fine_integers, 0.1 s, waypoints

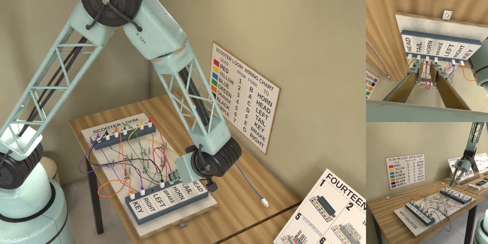R 294 -435 121, 39 50 -77, -79 62 0, 24. Camera -566 -784 1029, 75 30 -59, 39 -92 4
29403,-43527,12082,-10913,22406,3974,2386

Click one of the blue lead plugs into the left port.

29805,-44440,16082,-11482,23754,3424,2387
